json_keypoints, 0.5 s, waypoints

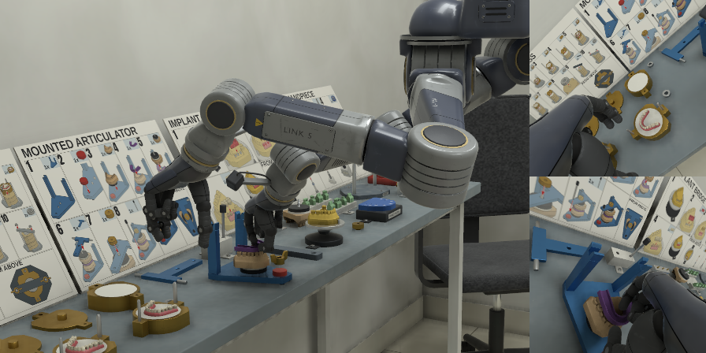R 443 202 59, 8 -5 -100, 82 -57 9, 12, tips 17 29 107, 17 68 108, 6 44 73, -10 41 64, -22 40 57. L 377 521 172, 0 0 -100, -100 8 0, 69, tips 15 -5 124, 24 -89 125, 6 -89 125, -10 -40 66, -21 -39 59. Base. Camera -436 1566 521, 52 -83 -19, -85 -53 -2
{"right": {"points": [433.4, 207.0, 178.1, 429.9, 210.6, 57.1, 456.2, 192.4, 60.1], "thumb": [17.1, 28.6, 106.6], "index": [17.1, 67.9, 107.8], "middle": [6.4, 43.6, 73.3], "ring": [-9.8, 41.3, 63.7], "little": [-21.7, 39.7, 57.5]}, "left": {"points": [377.3, 521.8, 291.7, 333.3, 525.0, 171.6, 421.7, 517.5, 171.8], "thumb": [14.7, -4.8, 124.5], "index": [23.7, -88.5, 125.5], "middle": [6.4, -88.5, 125.2], "ring": [-9.9, -39.9, 65.6], "little": [-21.1, -39.5, 59.3]}, "base": [0.0, 0.0, 0.000]}

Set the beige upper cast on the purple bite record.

{"right": {"points": [465.9, 135.3, 253.9, 453.4, 144.4, 134.0, 478.4, 127.1, 133.9], "thumb": [17.1, 28.8, 106.6], "index": [17.2, 64.8, 107.8], "middle": [6.4, 43.6, 74.3], "ring": [-9.8, 40.1, 65.3], "little": [-21.3, 39.4, 58.4]}, "left": {"points": [377.4, 521.2, 292.0, 333.4, 524.5, 171.9, 421.8, 517.0, 172.1], "thumb": [14.9, -4.4, 124.5], "index": [23.7, -89.6, 125.4], "middle": [6.4, -88.7, 125.2], "ring": [-10.0, -39.9, 65.0], "little": [-20.9, -39.5, 59.3]}, "base": [-0.1, 0.1, 0.000]}
